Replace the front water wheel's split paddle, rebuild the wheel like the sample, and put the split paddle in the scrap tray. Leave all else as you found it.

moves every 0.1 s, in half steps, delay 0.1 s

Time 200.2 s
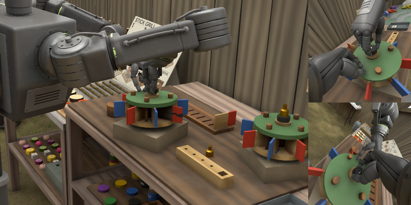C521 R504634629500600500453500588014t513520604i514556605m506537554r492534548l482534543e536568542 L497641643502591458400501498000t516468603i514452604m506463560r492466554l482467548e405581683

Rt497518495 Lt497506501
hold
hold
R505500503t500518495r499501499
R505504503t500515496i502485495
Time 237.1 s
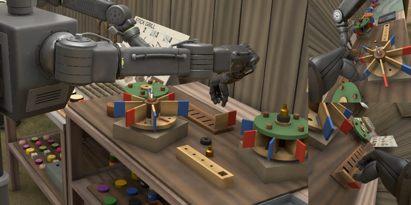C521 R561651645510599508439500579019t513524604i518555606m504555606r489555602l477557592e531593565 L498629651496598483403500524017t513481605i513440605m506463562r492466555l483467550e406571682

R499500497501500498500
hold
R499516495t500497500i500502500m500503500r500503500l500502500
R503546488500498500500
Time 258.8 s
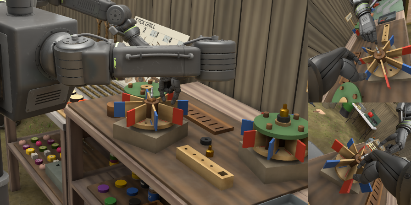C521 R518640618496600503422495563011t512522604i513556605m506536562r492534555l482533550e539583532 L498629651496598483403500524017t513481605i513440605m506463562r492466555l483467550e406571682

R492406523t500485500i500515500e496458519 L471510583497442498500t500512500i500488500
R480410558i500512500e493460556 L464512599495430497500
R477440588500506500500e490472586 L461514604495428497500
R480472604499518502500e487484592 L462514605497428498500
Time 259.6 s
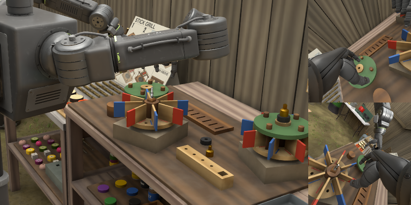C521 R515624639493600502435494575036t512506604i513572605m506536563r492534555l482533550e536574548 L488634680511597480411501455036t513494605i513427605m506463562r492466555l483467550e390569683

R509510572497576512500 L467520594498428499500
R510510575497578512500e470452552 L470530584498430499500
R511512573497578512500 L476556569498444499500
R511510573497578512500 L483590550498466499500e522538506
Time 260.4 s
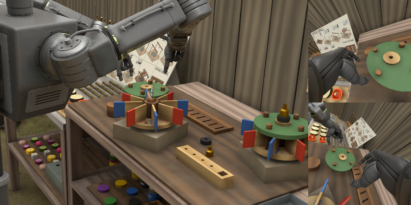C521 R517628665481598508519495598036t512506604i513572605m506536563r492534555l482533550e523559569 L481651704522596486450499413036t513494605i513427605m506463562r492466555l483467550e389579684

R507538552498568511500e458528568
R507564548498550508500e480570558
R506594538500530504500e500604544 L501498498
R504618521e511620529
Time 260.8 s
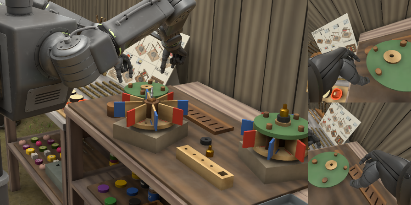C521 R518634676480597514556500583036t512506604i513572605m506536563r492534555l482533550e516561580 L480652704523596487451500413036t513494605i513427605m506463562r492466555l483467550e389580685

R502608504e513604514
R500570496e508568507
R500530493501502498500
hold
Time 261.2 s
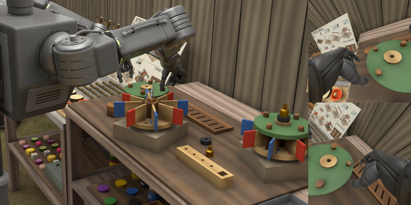C521 R519651679480597515561500579036t512506604i513572605m506536563r492534555l482533550e518578584 L481652704523597487451500413036t513494605i513427605m506463562r492466555l483467550e389580685

R499500497
hold
hold
hold
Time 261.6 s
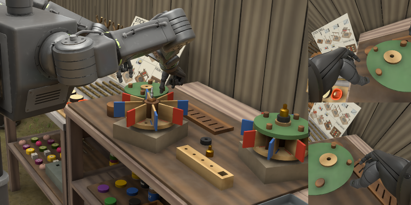C521 R519652679480597516562500579036t512506604i513572605m506536563r492534555l482533550e518579584 L481652704523597487451500413036t513494605i513427605m506463562r492466555l483467550e389580685

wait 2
R499498495 L502498497
L503498495
hold
L500498496
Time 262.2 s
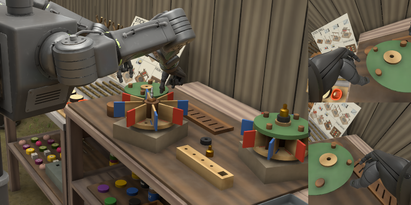C521 R519652679480597516562500579036t512506604i513572605m506536563r492534555l482533550e518579584 L481652704523597487451500413036t513494605i513427605m506463562r492466555l483467550e389580685

R500498496
hold
Li503500500
hold
Li503501500
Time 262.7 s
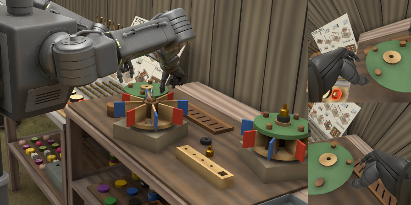C521 R519652678480597516562500579036t512506604i513572605m506536563r492534555l482533550e518579584 L481652704523597487451500413036t513494605i515427606m506463562r492466555l483467550e389580685

Li502501500
Li502500500
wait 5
Ri505500500
hold
hold
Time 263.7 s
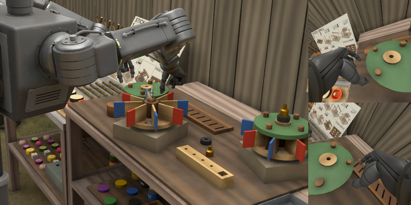C521 R519652678480597516562500579036t512506604i514572605m506536563r492534555l482533550e518579584 L481652704523597487451500413036t513494605i518428606m506463562r492466555l483467550e389580685

hold
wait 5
R498512496e501520503 L500512496
R497526498e504538498 L501524494
R494534499e503546499 L504532493
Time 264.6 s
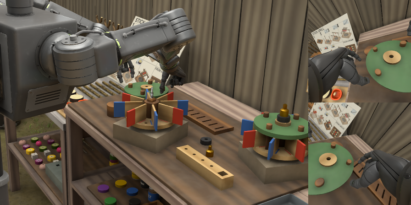C521 R519652678480597516562500579036t512506604i518572605m506536563r492534555l482533550e518579584 L481652704523597487451500413036t513494605i518428606m506463562r492466555l483467550e389580685

R493532500e501540503 L507528492
R490520501e497530505 L508520491
R489510503e495524504 L509508492e509512501
R488502505 L510502490e516506500
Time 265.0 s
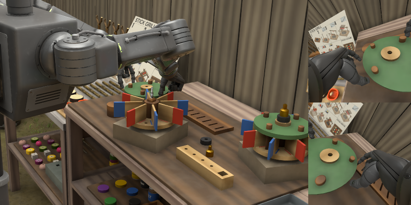C521 R518658679480597516562500579036t512506604i518572605m506536563r492534555l482533550e518586584 L482657703523597487451500413036t513494605i518428606m506463562r492466555l483467550e392582685

R488498505 L510500490e519498499
R490500501 L508500491t500499500e514496499
Rt501501501i500498500 Lt501498500i500501500e512502500
Rt503503502i501497501 Lt503497500i501503500
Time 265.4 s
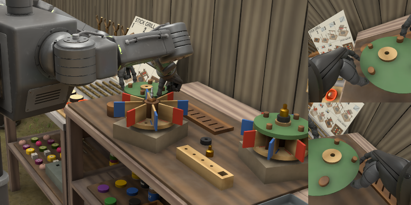C521 R516658680481597516562500578037t510506604i517574605m506536563r492534555l482533550e517588584 L483658702523597488451500413037t510495604i517426605m506463562r492466555l483467550e393583685

Rt503504502i502495501 Lt504496500i502504500
Rt504505501i503494501 Lt504495500i502505500
R494498499t504506500i503493501 L503496495t504494500i502506500
R494488499i503492500 L503486495500502500500t505493500i502507500
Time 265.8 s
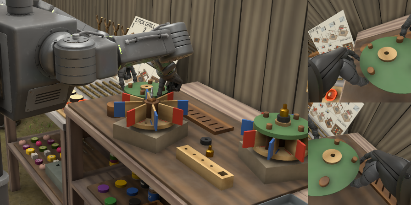C521 R517658680481597516562500578036t510506605i517573606m506536563r492534555l482533550e517587584 L484658702523597488451500413036t510494604i517426605m506463562r492466555l483467550e393583685

R494472499 L503470495
R492434498 L503432495
R492398498 L501398494
R492372498e506432485 L502372492t504500500i500501500e481442493
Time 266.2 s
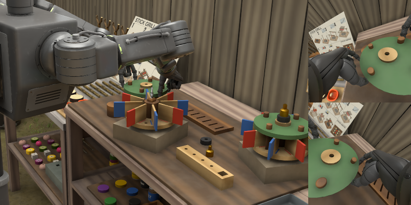C521 R517654680481597516562500578031t511509605i518569606m506536563r492534555l482533550e518585584 L483654702522597487451500413036t509494604i518427605m506463562r492466555l483467550e392581685

R492362498e504428486 L502362492t505499501i500502501e485438489
R491360495e500430484 L504360489i500503500e488440489
R495364485e503434479 L504364481t507496502i501505501e491446488
R497382457e516434456 L506382453t508493501i502506500e495452488
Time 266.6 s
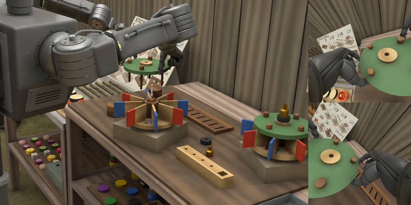C521 R517632680481597516563500578031t511510605i519569606m506536563r492534555l482533550e519573581 L483632702523597488451501413038t509496604i517427606m506463562r492466555l483467550e388571683

R500406424501500503500 L509404420t509491501e504456489
R502440393 L514440388500502500500e515462490
R504468373 L515468370500504500500e528468491
R504488364499500502500 L515488361
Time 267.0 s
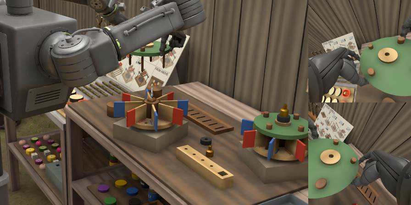C521 R518615667481597517563499578031t510510605i519569606m506536563r492534555l482533550e526560564 L485615689523597488450501413037t509495605i517427606m506463562r492466555l483467550e388562681

R504496361499502502500 L515496361497504501500
R502498360 L515498361
R501498362e525496376 L514498360498504499500e570470483
R503498363497500501500e517500374 L515498358e577462475
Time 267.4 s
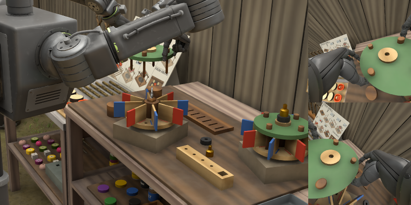C521 R519614646481597517564499577031t510510605i519569606m506536563r492534555l482533550e532558548 L487614669522597487449500414037t509495605i518427606m506463562r492466555l483467550e394559680

R502504365e510510374 L513502362500504500500e585446461
R501526383499500502500e509526392 L511526380e588460463
R498552407499500502500 L511552405e583472467
R497568445 L506568441498502499500e571492474
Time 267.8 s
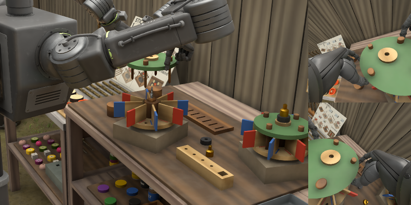C521 R521616621481597517565499576031t510510605i519569606m506536563r492534555l482533550e535561523 L489616645522597487447501415037t509495605i517427605m506463562r492466555l483467550e410551673

R495570476 L504570472e550506485
R491558495 L501556491
R490544501 L499542497
R490524501 L499522497
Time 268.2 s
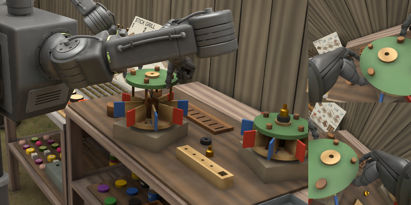C521 R522627616481597517565500576031t510510605i518569606m506536563r492534555l482533550e536566521 L489627640522597486447500415037t509495605i517427605m506463562r492466555l483467550e416552671

hold
R491502499 L500502496
hold
hold
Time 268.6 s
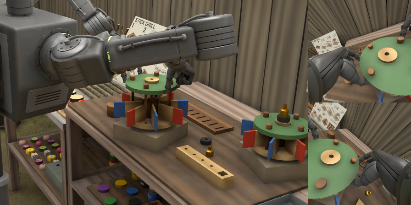C521 R521630616481597517565500576031t510510605i518569606m506536563r492534555l482533550e536567521 L489630640522597486447500415037t509495605i517427605m506463562r492466555l483467550e418553672

hold
R495510504499498502500 L503508499497498501500
R498522508496496502500 L504520500496498502500
R498530508 L503530502496498502500
R496534507498496503500 L504532500
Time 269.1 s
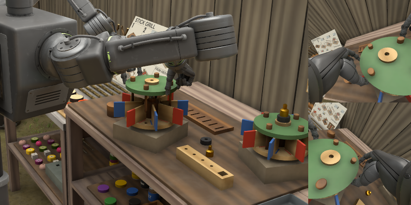C521 R522631617480597516565501576031t510510605i519569606m506536563r492534555l482533550e536568522 L489631640521597486448499415037t509495605i517427605m506463562r492466555l483467550e418554672

R492534502 L501532498
R491532499 L502530497e518516501
R491520499 L500522496
hold
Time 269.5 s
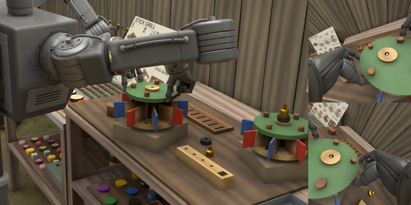C521 R522637617479597514564503576031t510510605i518569606m506536563r492534555l482533550e537571524 L490637640520597485448498415037t509495605i517427605m506463562r492466555l483467550e420558673

R492502502
L501498498
hold
hold
R492502502 L501500498
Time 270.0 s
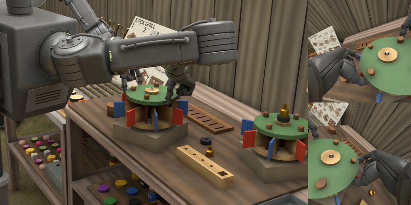C521 R522639617479597514564503576031t510510605i518569606m506536563r492534555l482533550e538572524 L489639640520597485448498415037t509495605i517427605m506463562r492466555l483467550e421559673

R492506502 L501504498
R492508502 L501508498
R492508502 L501510498
R493510500 L501510498
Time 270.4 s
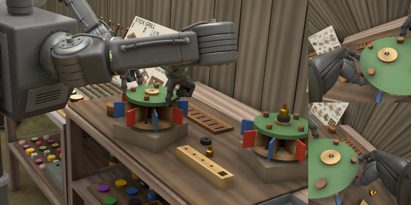C521 R522640617479597514564503576031t510510605i518569606m506536563r492534555l482533550e538572524 L489640640520597485448498415037t509495605i517427605m506463562r492466555l483467550e421559673

R493510500 L502510497
R493512500 L502510497500500500500
R492512502 L502512497
R492510502 L501508498
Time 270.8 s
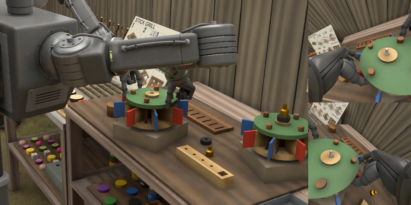C521 R522642617479597514564503577031t510510605i518569606m506536563r492534555l482533550e538573525 L490642640520597485448497415037t509495605i517427605m506463562r492466555l483467550e422561673

L501504498
hold
hold
R497500498t502501500i500502500 L497500501t504501499i495498500
R500500496t500499500i500499500e499494497 L494500503t504502499i494498500
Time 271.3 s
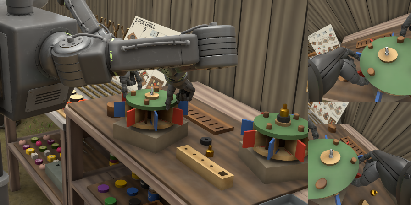C521 R522643617479597515564503577031t510510605i518569606m506536563r492534555l482533550e538574525 L489643640520597485448497415037t510495605i517427605m506463562r492466555l483467550e423562673

R505498491i500501500 L489498507t505502500
R508492491t500497500 L486490508t504501500
R509464489t500497500i501502500 L483462509t503500500i501500500e472474500
R517438491498500496500t501493500i498507500 L487438506500504500500t500499500i501500500e462458499
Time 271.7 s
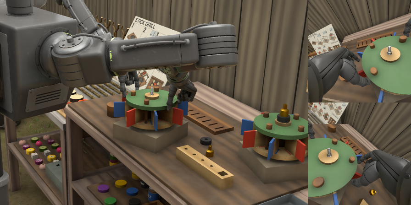C521 R523642616478597514564503577033t510508605i518570606m506536563r492534555l482533550e538573524 L488642642520597485448497415040t514497604i512425605m506463562r492466555l483467550e421562674

R555440492489494482500t502493500i496507500 L497442505497522498500t499499500e449466505
R601460493480490466500i495505500 L510464503494542494500t498499500e445488515
R635482494471486454500e499488518 L519484504491558492500
R650490496467484449500i498501500 L524492502491566492500
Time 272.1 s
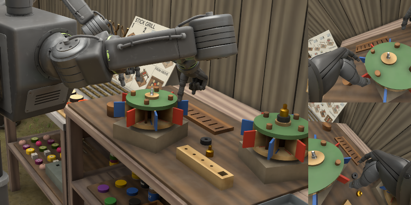C521 R535634615490599507561501579043t512501605i514578606m506536563r492534555l482533550e536568521 L488634642519596480436497424039t513496604i513425605m506463562r492466555l483467550e413556675

R650494496465484448500e505508531 L525494501491568492500e459524520
R649498493468484447500e505510535 L523494500491568492500e469524517
R640514493468484447500e507520541 L522494499489566491500e480526514
R629538493471486451500e510538543 L523492500489566491500e491526511
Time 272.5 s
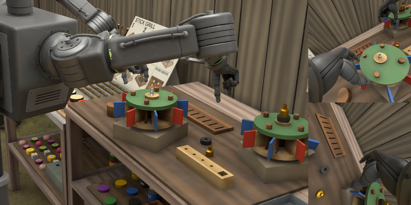C521 R562633614520597488553499585044t512501605i513578606m506536563r492534555l482533550e537568525 L493633642512594468411496455039t513496604i513425605m506463562r492466555l483467550e406559678

R591584495479490465500 L525492501489566491500e501546514
R550622497 L526492499490562490500e506564517
R519648499 L517492498493544492500e505558515
R504648498 L506496497496524495500e502534508
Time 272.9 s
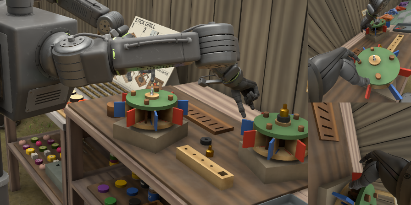C521 R578647613538590478548501588044t512501605i513578606m506536563r492534555l482533550e538575532 L497631642502591459400499492039t513496604i513425605m506463562r492466555l483467550e405565680

R497606498
R493556496
hold
hold
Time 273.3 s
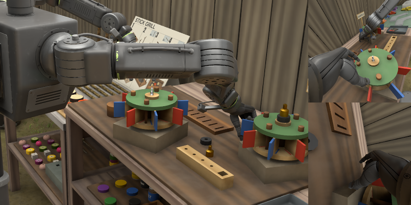C521 R578664612539590479548500588044t512501605i513578606m506536563r492534555l482533550e539586537 L497631642501591458400500498039t513496604i513425605m506463562r492466555l483467550e405569681

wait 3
R497500501 L497500501
hold
hold
R499498502
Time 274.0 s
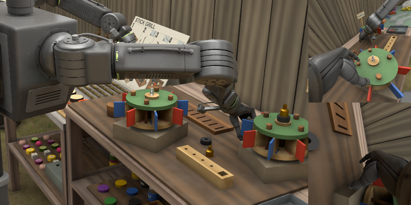C521 R578665613539590479548500588044t512501605i513578606m506536563r492534555l482533550e539586537 L497631642501591458400500498039t513496604i513425605m506463562r492466555l483467550e405569681

hold
hold
hold
R473492503502492508500
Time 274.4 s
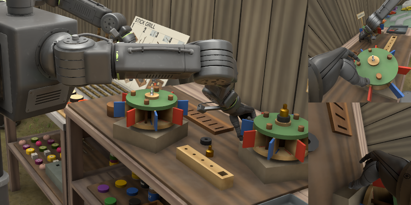C521 R578665613539590479548500588044t512501605i513578606m506536563r492534555l482533550e539586537 L497631642501591458400500498039t513496604i513425605m506463562r492466555l483467550e405569681

R449486508504482514500
R433482512504474521500
R429484515506474522500
R433490512507472525500
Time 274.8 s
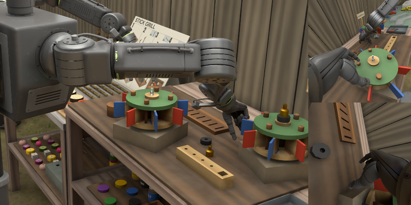C521 R570663615533593484539502592044t512501605i513578606m506536563r492534555l482533550e539585535 L497631642501591458400500498039t513496604i513425605m506463562r492466555l483467550e405569681

R440494512507472525500
R447498509506470526500e501502491
R451502509506470526500e500504496
R454506508505468528500e501506498 Le502506501
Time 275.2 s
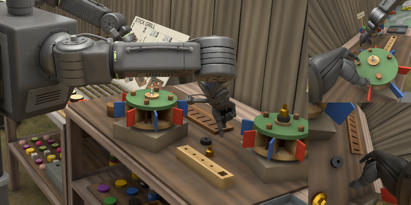C521 R560662617521597492522503597044t512501605i513578606m506536563r492534555l482533550e539583532 L497631642501591458400500498039t513496604i513425605m506463562r492466555l483467550e405570681

R456506509507468527500e501506503 Le502502501
R456508509507470527500
R458508508507472525500
R471506506506480517500
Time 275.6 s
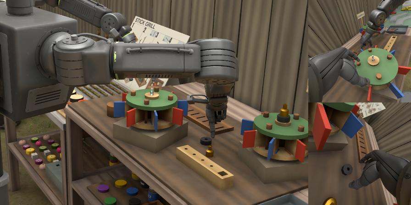C521 R552664619506600498503502600044t512501605i513578606m506536563r492534555l482533550e539584531 L497631642501591458400500498039t513496604i513425605m506463562r492466555l483467550e405570682

R483502502
R493500500501496503500
R497498498
hold
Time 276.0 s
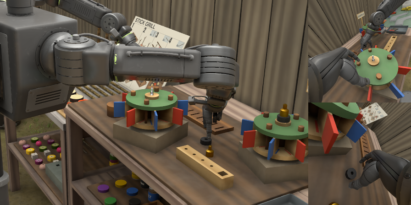C521 R549664620500600500496500600044t512501605i513578606m506536563r492534555l482533550e539587531 L497631642501591458400500498039t513496604i513425605m506463562r492466555l483467550e405570682

hold
R497510498i500499500 Lt500497500i500502500
R497520498t501503500i500497500 Lt500492500i500508500
R496530500502500501500 Lt500488500i500511500
R497530501i499497500 Lt500489500i500511500
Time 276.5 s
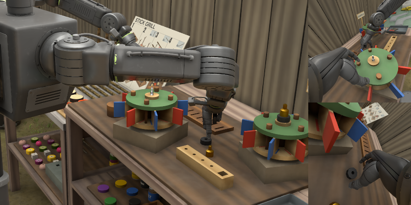C521 R549667619500600500496500600042t512502605i513576606m506536563r492534555l482533550e539589532 L497631642501591458400500498032t513491604i513430606m506463562r492466555l483467550e405570682

R497530501t500502500i500497500 Lt500490500i500512500
R497528498500500500500t500502500 Lt500492500i500508500
R497520498i500497500 Lt500493500i500506500
Rt500502500 Lt500497500i500504500
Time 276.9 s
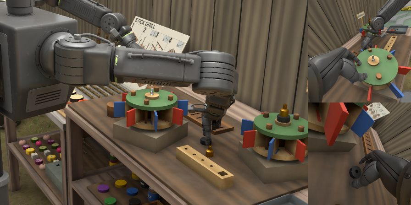C521 R549671620500600500496500600038t513504605i513573606m506536563r492534555l482533550e539592532 L497631642501591458400500498015t513481604i513442606m506463562r492466555l483467550e405570682

Rt500502500i500497500 Li500502500
Lt500496499i501506498m500500499l500500499
Rt500502500i500497500 Lt500499500i500501500m499500500l500501500
Rt500502500i500497500 Lt500497499i500504499
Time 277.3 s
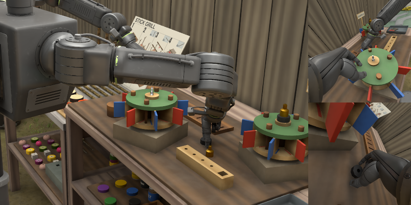C521 R549673620500600500496500600034t513507605i513570606m506536563r492534555l482533550e539592533 L497631642501591458400500498009t513477604i513446605m506463562r492466555l483467550e405570682

Rt500502500i500496500 Lt501493498i501507498m500500498r500500498l500500499
Rt500503500i500496500 Lt500500501i500498500m500500501r500501501l500499500
Ri500495500 Lm500500501
Rt500503500i500494500 Lt499504501l500500501
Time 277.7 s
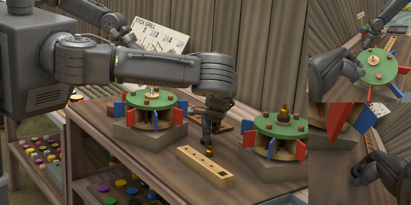C521 R549673620500600500496500600030t513509605i513566606m506536563r492534555l482533550e539592533 L497631642501591458400500498002t513472603i514451604m505463561r492466554l482467549e405570682

R498492499t500503500i500494500
R498486499t500504500i500493500
R498470499t500504500i500493500e501478498
R498460499t500505500i500493500
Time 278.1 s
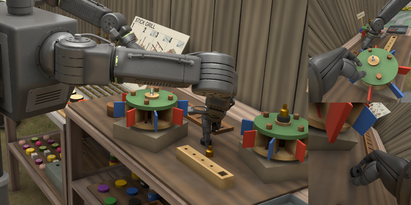C521 R549672620500600500496500600022t513513605i513558606m506536563r492534555l482533550e539591532 L497631642501591458400500498008t513476604i513446605m505463563r492467556l482467550e405570682

R498464499t500502499i500497499
Rt500508499i501492498m500500499
Rt501513498i502487496m500500497r500500498l501500498
Rt501517497i502484495
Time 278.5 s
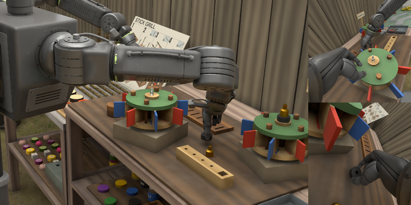C521 R549667620500600500496500600020t513513605i513556606m506536562r492534555l482533550e539588532 L497631642501591458400500498009t513476604i513446605m505463563r492467556l482467550e405570682

Rm500500497r500500497
R496500500t501518497i502484495m500500497l501500498
R496510500r500500498
R496522500m500500497r500500498l500500498
